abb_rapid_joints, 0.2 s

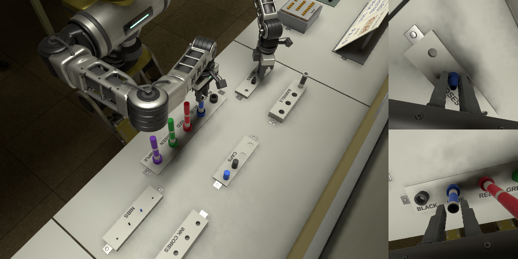R joints 93 4 -101 108 -90 79 -75, 297 58 113, -1 0 -100, -1 -100 0, 25. L joints 90 72 -116 109 -99 66 -102, 375 351 30, 0 0 -100, 64 -77 0, 18. Torso joints 362. Base. Camera 667 -479 906, -33 43 -84, 80 60 0
T_ROB_R: MoveAbsJ [93.2,3.5,-101.1,108.0,-90.1,78.5,-75.3], vmax, fine, tool0;
T_ROB_R: g_MoveTo 25.1;
T_ROB_L: MoveAbsJ [90.2,72.3,-115.5,109.2,-99.1,66.0,-101.6], vmax, fine, tool0;
T_ROB_L: g_MoveTo 17.9;
Set_torso [362.5];
Set_base [0.0,0.0,0.0];

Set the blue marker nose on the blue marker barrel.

T_ROB_R: g_MoveTo 24.8;
T_ROB_L: g_MoveTo 14.4;
